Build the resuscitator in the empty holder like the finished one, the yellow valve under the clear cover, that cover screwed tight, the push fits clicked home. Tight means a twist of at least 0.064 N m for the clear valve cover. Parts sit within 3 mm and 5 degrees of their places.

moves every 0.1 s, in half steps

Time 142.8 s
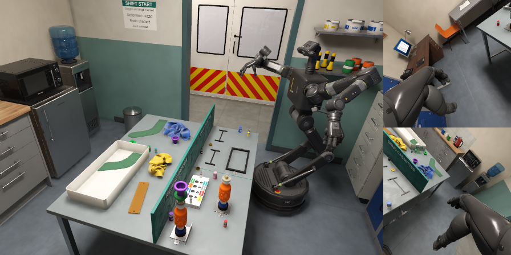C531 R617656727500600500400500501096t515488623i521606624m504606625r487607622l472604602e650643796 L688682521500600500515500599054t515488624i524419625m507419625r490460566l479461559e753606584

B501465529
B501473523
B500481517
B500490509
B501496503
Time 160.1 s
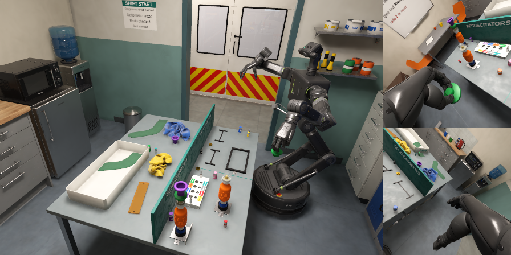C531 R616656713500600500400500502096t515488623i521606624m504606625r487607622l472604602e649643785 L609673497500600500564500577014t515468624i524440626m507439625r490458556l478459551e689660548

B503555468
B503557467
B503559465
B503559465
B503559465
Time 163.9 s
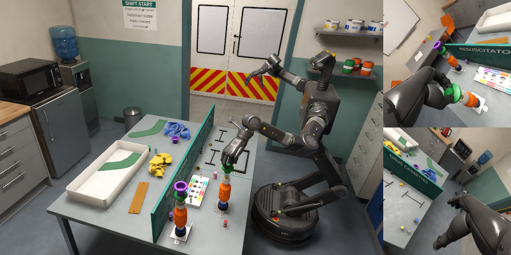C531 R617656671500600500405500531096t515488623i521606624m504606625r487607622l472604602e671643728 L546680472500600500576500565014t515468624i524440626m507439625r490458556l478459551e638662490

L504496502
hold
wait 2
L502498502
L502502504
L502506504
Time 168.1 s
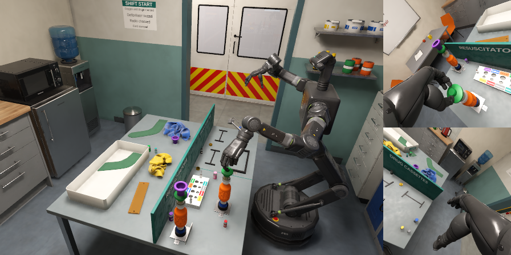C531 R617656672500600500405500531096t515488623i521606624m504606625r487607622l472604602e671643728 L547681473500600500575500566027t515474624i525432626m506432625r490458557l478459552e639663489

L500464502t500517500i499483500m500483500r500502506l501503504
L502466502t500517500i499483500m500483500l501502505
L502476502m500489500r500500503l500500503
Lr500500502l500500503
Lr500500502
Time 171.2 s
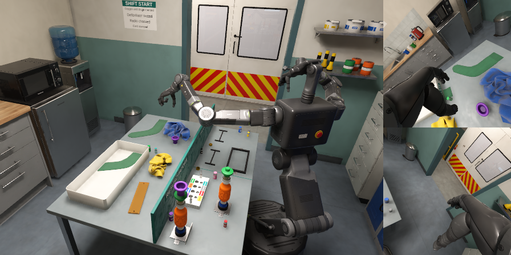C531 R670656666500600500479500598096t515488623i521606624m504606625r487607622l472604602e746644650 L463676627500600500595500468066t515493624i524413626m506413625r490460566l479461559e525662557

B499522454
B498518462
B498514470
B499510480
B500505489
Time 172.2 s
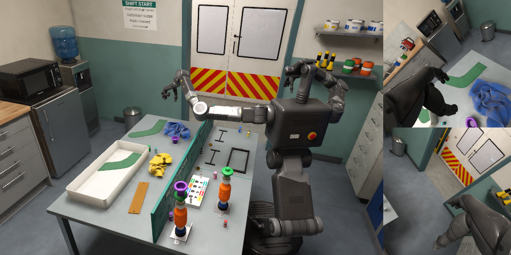C531 R676656662500600500491500600096t515488623i521606624m504606625r487607622l472604602e749644635 L465676648500600500590500457066t515493624i524413626m506413625r490460566l479461559e517662573

hold
hold
hold
L507514489500496500500
L510536479500492500500
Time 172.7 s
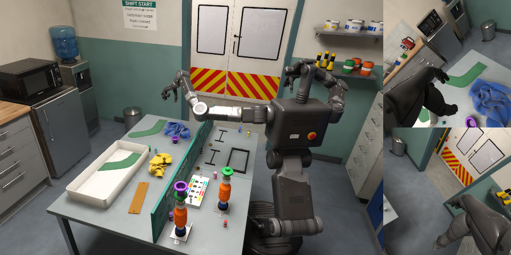C531 R676656662500600500491500600096t515488623i521606624m504606625r487607622l472604602e749643635 L465678647500600500591500458066t515493624i524413626m506413625r490460566l479461559e517662572

L513562467500486500500
L516578460500482500500
L521590454500480500500
L523598449500478500500
L525602447500478500500
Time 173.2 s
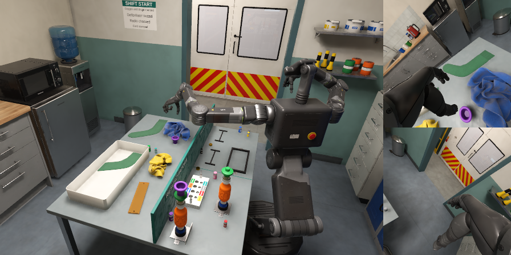C531 R675656662500600500491500600096t515488623i521606624m504606625r487607622l472604602e749643635 L469700637500600500596500473066t515493624i524413626m506413625r490460566l479461559e515658555

L523604447500478500500
L523604449500478498500
L521604450500476498500
L520594458500480500500
L517580466500484500500
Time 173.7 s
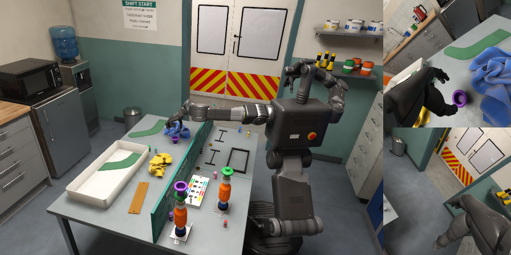C531 R675656662500600500491500600096t515488623i521606624m504606625r487607622l472604602e749643635 L474725625500600500600500491066t515493624i524413626m506413625r490460566l479461559e515652549

L510558481
L505542491500496500500
L502520500
hold
hold
L502496500
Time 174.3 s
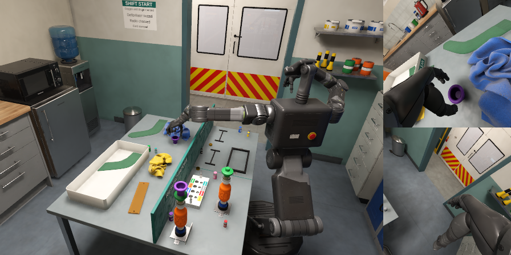C531 R675656662500600500491500600096t515488623i521606624m504606625r487607622l472604602e749643635 L475733623500600500600500494066t515493624i524413626m506413625r490460566l479461559e515654550

hold
L500504500
L500516500
L500526502
L500532502
L502530502
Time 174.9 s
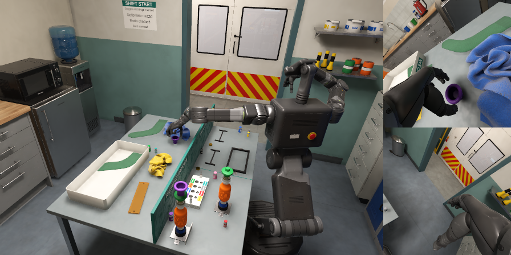C531 R675656662500600500491500600096t515488623i521606624m504606625r487607622l472604602e749643635 L475737624500600500600500494066t515493624i524413626m506413625r490460566l479461559e515657551

L502524500
L502512500
hold
hold
L502498500
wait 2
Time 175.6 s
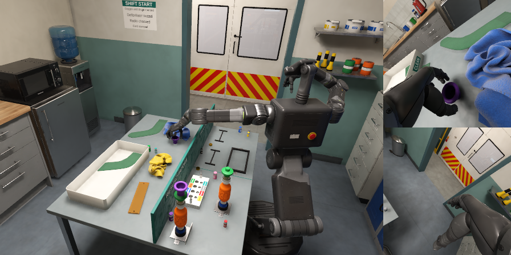C531 R675656662500600500491500600096t515488623i521606624m504606625r487607622l472604602e749643635 L475741624500600500600500494066t515493624i524413626m506413625r490460566l479461559e515659552

hold
Lt500495500i500504500m500505500
hold
Lt500495500i500504500m500505500
Lt500495500i500504500m500505500
Li500504500m500505500
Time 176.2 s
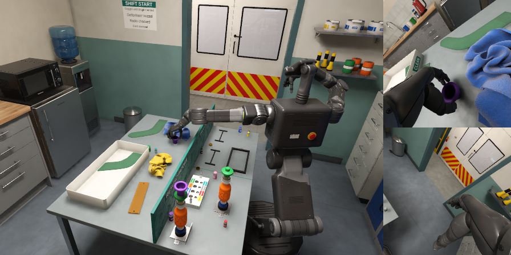C531 R675656662500600500491500600096t515488623i521606624m504606625r487607622l472604602e749643635 L475741624500600500600500494054t515487624i524418626m506419625r490460566l479461559e515659552

Lt500496500i500505500m500505500
Lt500501500i500505500m501500500
Li500505500m500499500
Lt500496500i500501500m500502500
Lt501489499i500502499m500505499r500500498l500499499
Lt501483498i499505499m500508498r500500497l501500497
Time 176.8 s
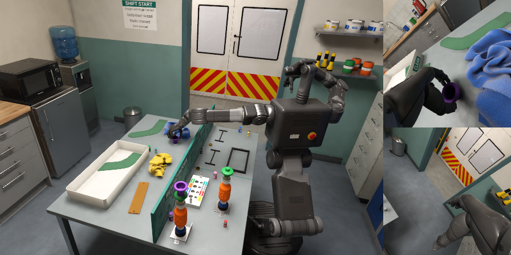C531 R675656662500600500491500600096t515488623i521606624m504606625r487607622l472604602e749643635 L475741624500600500600500494051t515487624i524421626m506421625r490460566l479461559e515659552

hold
L502484498t501485498i499508499m500508498r500500497l501499497
L502460498r500500497l501499497
L502428500
L502406502m500508499r500500497l500500498
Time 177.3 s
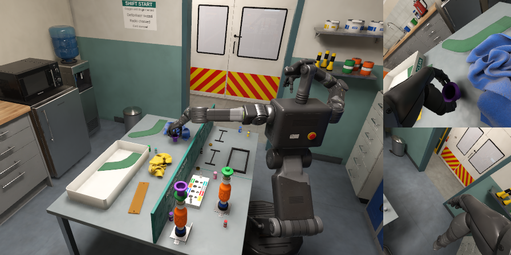C531 R675656662500600500491500600096t515488623i521606624m504606625r487607622l472604602e749643635 L475734624500600500600500494049t515486624i524422625m506422625r490460561l479460554e515655550

L502390500
L502382500r500499497l500500498
L502376498e504470480
L502376498
L502378500r500499498l500499499
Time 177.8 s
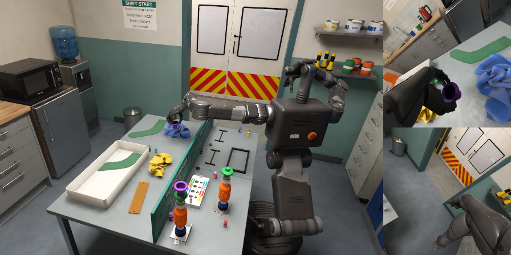C531 R675656662500600500491500600096t515488623i521606624m504606625r487607622l472604602e749643635 L475706624500600500600500494049t515486624i524422625m506422625r490459558l479460552e516646545

L502378500
L502388500
L502412500t500485498r499499499l500499499
L502444500
L502472500
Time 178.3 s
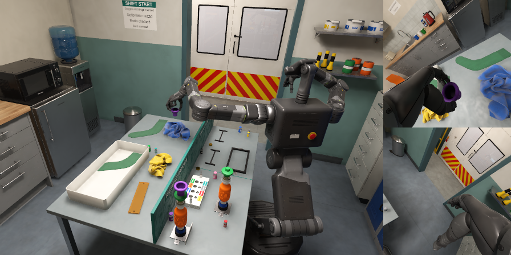C531 R675656662500600500491500600096t515488623i521606624m504606625r487607622l472604602e749643635 L475683623500600500600500494049t515486624i524422625m506422625r490458556l478459551e516646545

hold
hold
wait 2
L502498502
L502498504
hold
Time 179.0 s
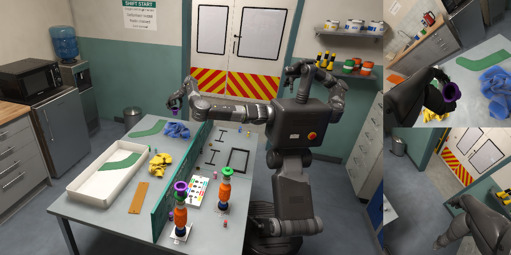C531 R675656662500600500491500600096t515488623i521606624m504606625r487607622l472604602e749643635 L475682624500600500600500494049t515486624i524422625m506422625r490458556l478458551e516647545

hold
hold
hold
B499498506
B498494516
B497489529
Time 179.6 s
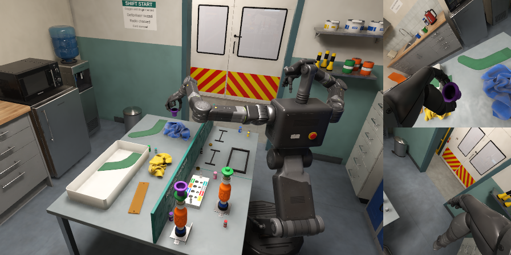C531 R673656662500600500488500599096t515488623i521606624m504606625r487607622l472604602e748643637 L474682618500600500600500497049t515486624i524422625m506422625r490458556l478458551e517647543

B496485540
B496482550
L504496498 B495478560
B494475567
B493473573
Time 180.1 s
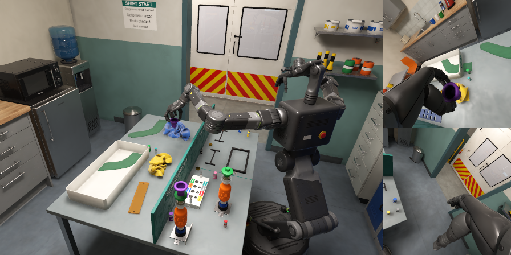C531 R662656663500600500467500594096t515488623i521606624m504606625r487607622l472604602e741643652 L477682578500600500598500518049t515486624i524422625m506422625r490458556l478458551e533647515

B494472576
B494471578
B493471580
B493472578
B494473574
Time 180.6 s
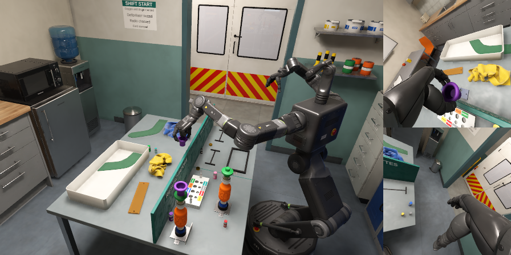C531 R647656660500600500441500581096t515488623i521606624m504606625r487607622l472604602e725643673 L493682525500600500589500545049t515486624i524422625m506422625r490458556l478458551e565647481

B494474570
B495477563
B495480553
B496484544
B497488534
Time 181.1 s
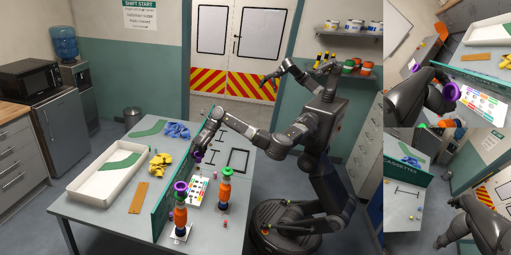C531 R636656656500600500426500567096t515488623i521606624m504606625r487607622l472604602e709643685 L514682492500600500578500563049t515486624i524422625m506422625r490458556l478458551e595647463

B498492522
B499496510
hold
hold
hold
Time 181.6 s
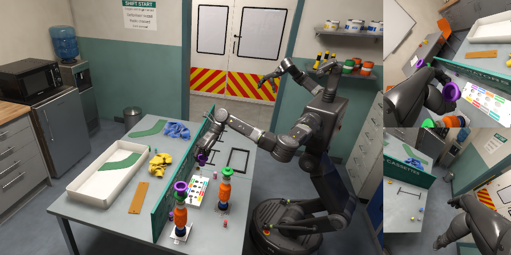C531 R634656655500600500424500565096t515488623i521606624m504606625r487607622l472604602e706643687 L517682488500600500576500565049t515486624i524422625m506422625r490458556l478458551e601647460

hold
hold
L516486494500494500500
L529474487500486500500
L544460478500478500500
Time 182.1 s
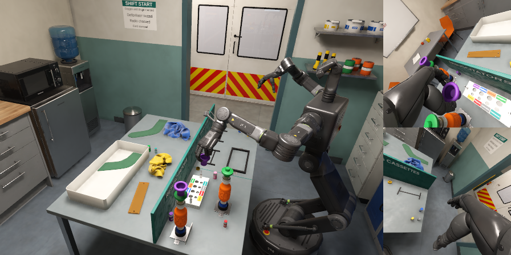C531 R635656655500600500424500565096t515488623i521606624m504606625r487607622l472604602e706643687 L520679487500600500572500569049t515486624i524422625m506422625r490458556l478458551e602645459

L556452472500474500500
L567448467500468500500
L575448464500464500500
L580456460500460500500e555438484
L580466460500460498500t502485498m499508498r500499500e565418489
